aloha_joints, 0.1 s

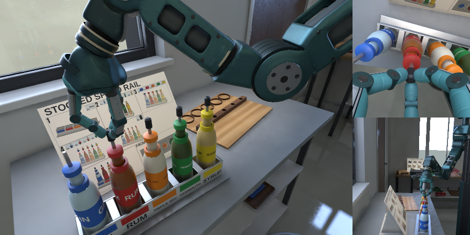R joints -26 41 86 12 -87 165, 569 265 286, 3 1 -100, -71 -70 -3, 9, tips 0 -14 150, 11 6 149, -10 6 149. Torso joints 783. Base. Camera 293 481 503, 42 -74 -52, -89 -46 -6
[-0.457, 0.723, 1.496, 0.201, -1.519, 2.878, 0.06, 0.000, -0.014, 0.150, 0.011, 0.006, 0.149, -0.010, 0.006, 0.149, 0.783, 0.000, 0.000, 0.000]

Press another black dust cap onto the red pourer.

[-0.456, 0.707, 1.476, 0.202, -1.485, 2.871, 0.00, 0.000, -0.002, 0.143, -0.003, -0.003, 0.140, 0.003, -0.003, 0.141, 0.783, 0.000, 0.000, 0.000]
